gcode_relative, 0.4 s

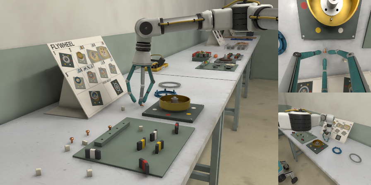R 666 -429 17, 4 7 -100, 49 87 8, 29, tips 0 -21 200, 18 10 199, -18 10 200. Base. Camera 207 598 356, 39 -88 -26, -91 -41 0

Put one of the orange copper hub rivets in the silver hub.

G91 G1 X2.8 Y0.9 Z-2.9 A0.4 B-1.3 C0.0 S28.2
